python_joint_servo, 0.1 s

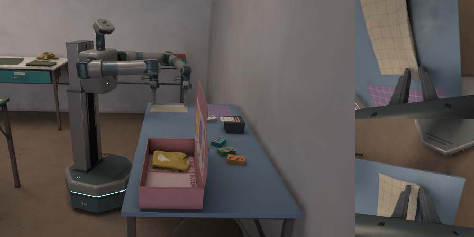R joints 95 -16 -103 99 -86 97 -83, 406 132 23, 12 -35 -93, -27 89 -37, 21. L joints 88 49 -95 101 -86 63 -113, 639 210 24, 12 -35 -93, -27 89 -37, 21. Torso joints 610. Base. Camera 1259 -2016 752, -27 90 -34, 95 30 3
right.servo_j([1.653, -0.281, -1.803, 1.721, -1.501, 1.688, -1.455])
right.gripper.move(0.021)
left.servo_j([1.528, 0.858, -1.666, 1.770, -1.501, 1.094, -1.964])
left.gripper.move(0.021)
torso.move(0.610)
base.move(0.000, 0.000, 0.000)

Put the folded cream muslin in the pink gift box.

right.servo_j([1.659, -0.248, -1.757, 1.750, -1.502, 1.657, -1.462])
right.gripper.move(0.029)
left.servo_j([1.571, 0.839, -1.682, 1.768, -1.498, 1.179, -1.937])
left.gripper.move(0.029)
